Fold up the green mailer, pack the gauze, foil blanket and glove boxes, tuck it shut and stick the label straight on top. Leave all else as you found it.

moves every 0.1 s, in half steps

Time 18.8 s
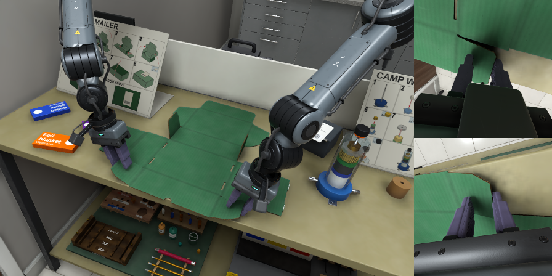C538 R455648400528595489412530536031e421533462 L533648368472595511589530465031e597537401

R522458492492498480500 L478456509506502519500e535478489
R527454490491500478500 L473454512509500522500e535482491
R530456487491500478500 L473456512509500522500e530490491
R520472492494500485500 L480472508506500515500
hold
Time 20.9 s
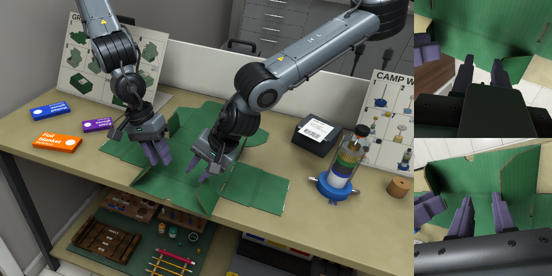C538 R484634392536592485414539534030e424529455 L507634383464592514586538465030e591532400

R464492606507500517500 L601490551493500483500
R437516605508500515500 L621516530495500484500e578478486
R412526586508500515500 L621526499495500484500e570482494
R398528571506500515500 L621530480494500485500
R396532570506500513500 L623532478496502486500
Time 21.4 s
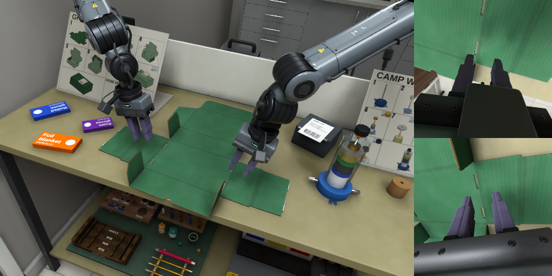C538 R465637417521597491410523536030e413525472 L538637387478597508590523464030e613527397

R398534571506500513500e476490551 L625534481496500486500
R402530566506500513500 L617530478494500485500
R416524554504500512500 L599526481496500488500
R434520545505500510500 L577520486497500491500
R464512526 L544512494
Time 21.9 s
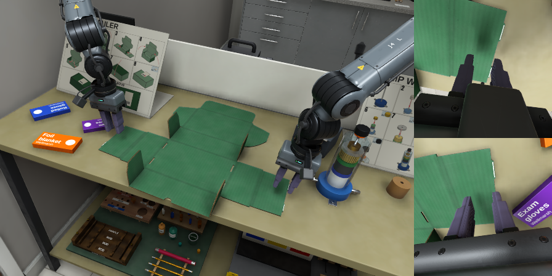C538 R440644434510599496408511537030e408523484 L567644383490599504592511463030e627526399

R489504507
L499500497
hold
hold
hold
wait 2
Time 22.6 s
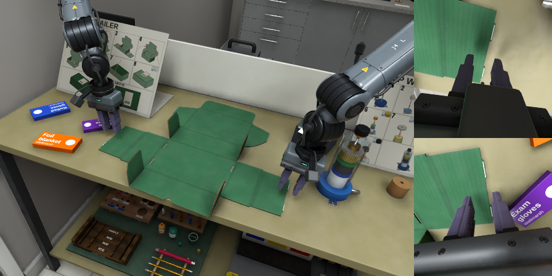C538 R439645435510599496408511537030e408523485 L569645382490599504592511463030e628526399

R501500498
hold
hold
hold
R501526503 L497526501
R501550504 L495550503
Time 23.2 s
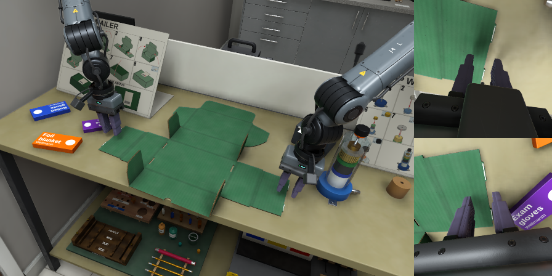C538 R439649435510599496408511538030e408525484 L568649382490599504592511463030e627528399

R505542504 L494544506
R507520498 L492522504
R513508494 L487508502
R518504491 L482506504e484500497
R522504491 L478504508
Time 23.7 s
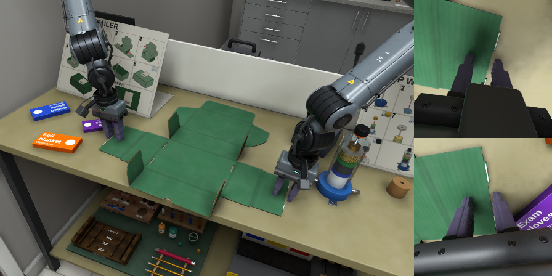C538 R442653434509600497408509538030e410528481 L566653383492600503593509463031e623531399

R518502491 L476502509
R512500496 L487500506
R512496496 L487496506
R512488496 L487488506
R513478494 L485480506
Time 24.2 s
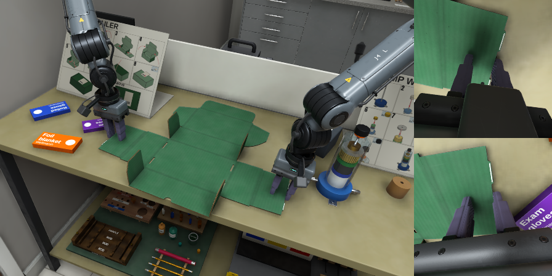C538 R442651434508600497408509538032e410528481 L566651384492600503592509463032e622531399

R516464491e495480503 L484466505
R521452488e492472504 L478450508
R529440484 L469440511
R529442484 L469442511
R503474497495500490500 L496474501504502512500
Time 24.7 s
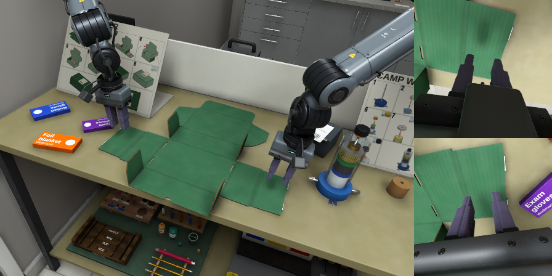C538 R446638432510599496408511537030e408522482 L560638385490599504592511462030e624524398

R470514515492500485500 L532514487507500517500
R461546521493500483500 L544546489507500517500
R468560514493500483500 L532560487507500517500
R484552503494500487500 L513552492504500512500
R501538498496500492500 L500538500502500507500
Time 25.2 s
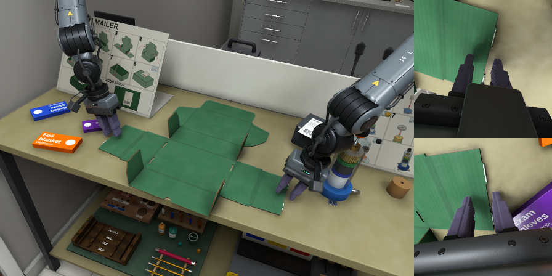C538 R439650435523597491410525537030e407525488 L568650383477597510590525463030e632530401

R517520493 L483520507
R527500490 L472500509
R529478489499500502500 L473478512500500500500
R525454489 L475454511500500500500
R535436484 L466436514e499460489
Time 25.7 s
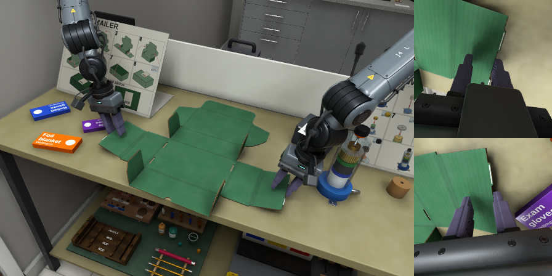C538 R443645434521597491410523537032e407525488 L564645384479597509590523464032e631529401

R542430481 L458430518e503462492
R545430479496498492500 L454430518504500508500e506468496
R540438482497500491500 L461438516504500508500e506470496
R520462492 L480460510e505480497
R507484498 L494484504501500503500
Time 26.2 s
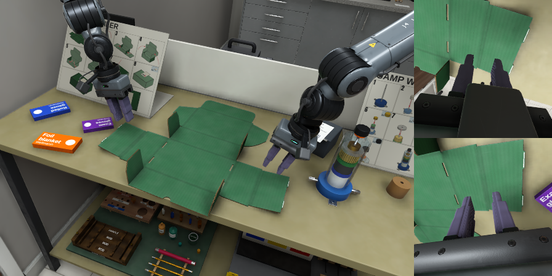C538 R451630430525596490411527537030e406519490 L556630387475596510589527464030e632521399

L500498500
hold
R495504503 L503502499
R477518511499500497500 L520516492499500502500
R457536521 L539536484501500503500
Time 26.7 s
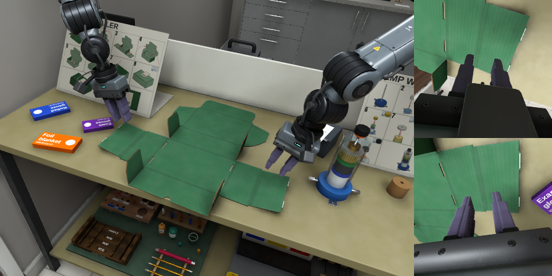C538 R448633432526596489411528537030e405519492 L559633386474596510589528464030e633521400

R446554528497500497500 L551556481503502505500
R449566525497500495500e502516507 L551568481
R466568518e506522487 L534568488501500503500
R488562504e509522473 L510562495
R503544497e508518475 L496544501
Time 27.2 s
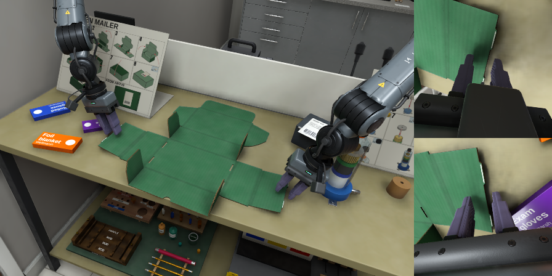C538 R439650436529595489412531536030e406525491 L567650383472595512588531464030e634530402

R512522496e506516487 L490522505
R515508492e504508493 L484508505
R520502492e503502491 L480502508
R522494492497500497500 L478494509501500504500
R514482496497500495500 L487482506503500505500
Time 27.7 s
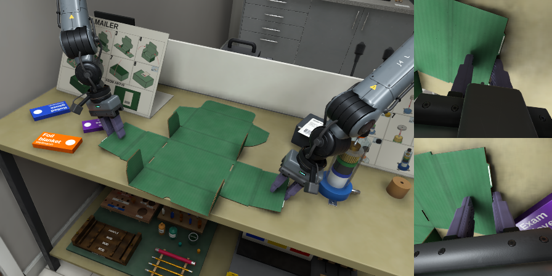C538 R442650435528595488412531537031e407526489 L565650384471595512588531464031e632532402

R515470494497500491500 L483470507505502510500
R520464492494498485500 L478464509506502515500
R525462489491500482500 L475462513506500519500
R532462487492500480500 L470462513508500520500
R539464484493500483500 L463464515507500517500
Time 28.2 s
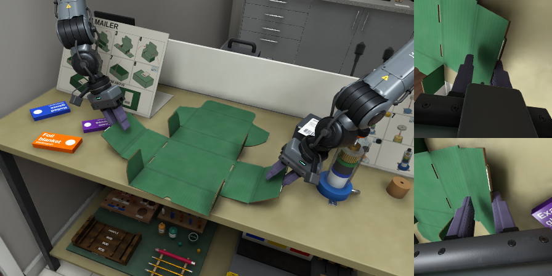C538 R449641432541590483417545534030e406523494 L559641387459589517583545466030e637530403

R542466481494500485500 L456466517506500515500
R538462481497500491500 L461462516
R530460485 L468460513
R518474491 L480474508501500503500
R507492498498500499500 L492492504
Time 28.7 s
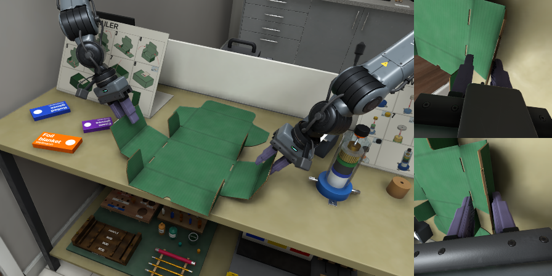C538 R456632429546587481420549534030e405521495 L551633390454587519580550467030e638527403

hold
hold
R522478491501500503500 L480478510499500497500
R546456482504500506500 L455456521498500493500e475474485
R567448470506500508500 L432448528497500491500e453472478
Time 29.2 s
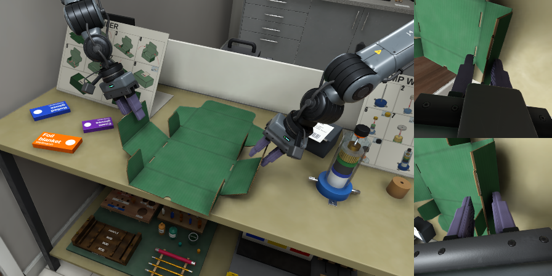C538 R463626427543589482418547534030e405520494 L545626393457588518582547466030e636525401

R584454465505500510500e513492437 L417454533495500490500e434478476
R596468460503498509500 L407468538495500490500
R600484460502500507500 L402484541
R591502463 L411502540499500497500
R573502472 L428502531
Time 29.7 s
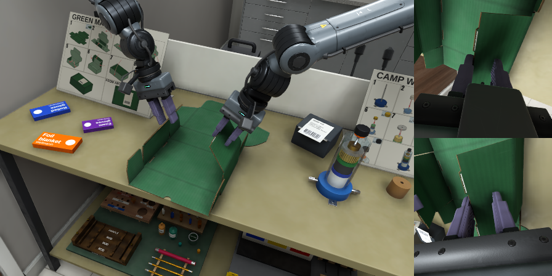C538 R487621416537591484416540535031e412522473 L520621403463591515584540465030e615524397

R532460487 L466460514
R500418500e488456511 L500418500
R491436501 L508436494
hold
R499500504 L501500503
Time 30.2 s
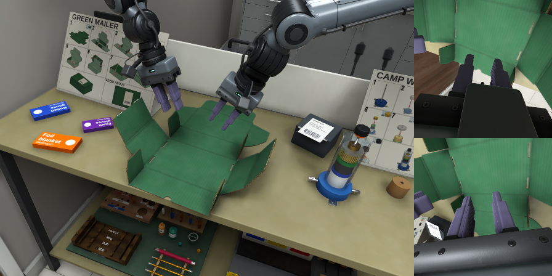C538 R489609416537591484416541535030e411517472 L518610404462591515584541465030e614518396

hold
hold
hold
R507518498506518502540 L500508487503478497530
R513538494511540504540 L496518473506456494500
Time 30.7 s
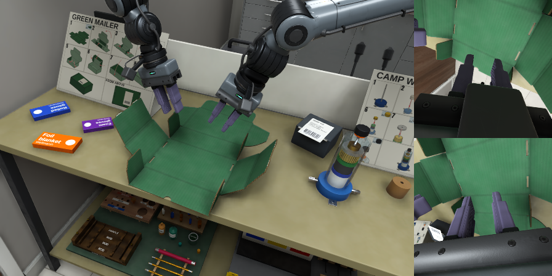C538 R489612415535592483419539545030e412517471 L518611401462592513588540476030e614519396

R518548491515552505540 L496522467508446490500e487516502
R518550491516556508540 L495524465508442490500e478514501
R518554491516562508540 L493524459508436490500
R520558492516566508540 L495528458508432488500
R522560492518566508536 L493528459510430489500
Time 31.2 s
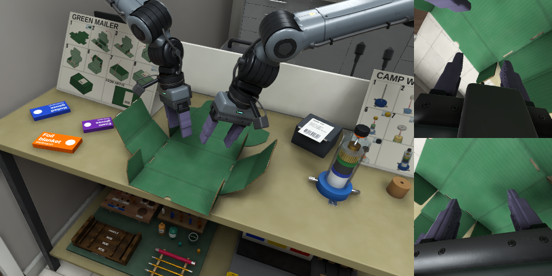C538 R495627413519597483456524587080e421527459 L517618391469595499589530534060e609525396

R520560490518566508500 L493528458510428489500
R520560490518568508500e561542451 L494526456508428488500
R520558492518566508500 L495528458508430488500
R518554491516562508500 L493528458508430488500
R517548493515556505500 L493528458508430488500
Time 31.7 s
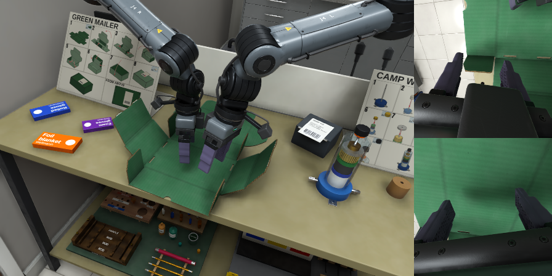C538 R500643411504600493514506599094e438540447 L515625379483598491550516585060e596532399

R515544494513550504500 L493526458510430489500
R512538496511542506500 L495530458510430489500
R508530496507524504500 L499552464508438490500
R503522499 L503574472505450491500e416524541
R499518502 L507576485504472495500
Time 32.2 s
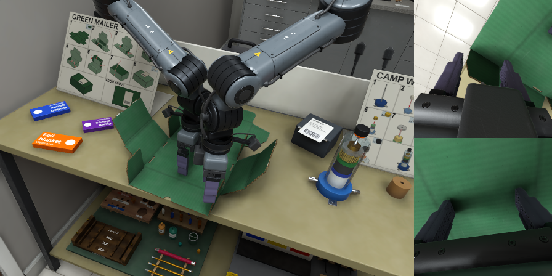C538 R502652410500600500538500592094e447547444 L515640370497600494497506600060e575538407

R499514502500500500500 L508562494
R503512499 L513542504498498499500
R503516499 L511514512
R503518499 L509486516501500498500
L512472521505502497500
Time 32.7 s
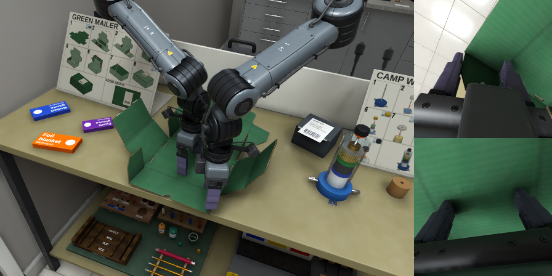C538 R502652410500600500538500592094e448548445 L516644372498600494495506600061e574542410

L514464528507502498500
L518462534507502498500e536480474
L523462544508506496500e538478475
L529464552508512494500
L535472560510526495500
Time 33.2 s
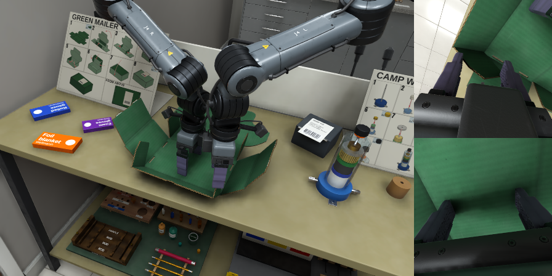C538 R502652410500600500538500592094e448548445 L521634381500600498503502600061e584537404

L539480566511538498500
L540494568509540497500
L540506564509538497500
L535514558507532498500e523494493
L530518548504524499500e515486492
